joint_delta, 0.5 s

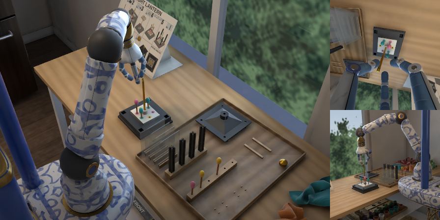R joints -13 25 37 93 -27 69 -10, 443 274 229, 13 -13 -98, 39 92 -7, 28, tips 0 -22 147, 19 11 147, -19 11 147. Torso joints 579. Base. Camera -173 -707 1135, 45 58 -68, 79 -61 0

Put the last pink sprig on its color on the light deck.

R599460477495572523446500t500500500i500500500m500500500 B500500500
